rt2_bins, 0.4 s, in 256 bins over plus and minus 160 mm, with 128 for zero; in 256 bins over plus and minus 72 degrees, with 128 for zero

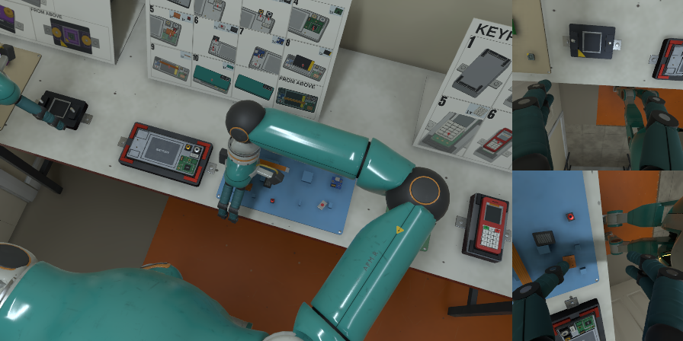R 366 -57 888, -31 1 -95, -95 9 31, 84, tips 0 -51 146, 12 50 146, -12 50 146. L 380 393 990, 1 -1 -100, 0 -100 1, 126, tips 0 75 145, 12 -74 147, -12 -74 147. Base. Camera 134 -175 1794, 31 10 -94, 29 -96 -1

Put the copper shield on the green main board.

0 120 127 128 128 128 128 88 128 128 128 128 128 128 128 128 128 128 128 128 128 128 128 0 128 128 128 128 128 128 128 128 128 128 128 128
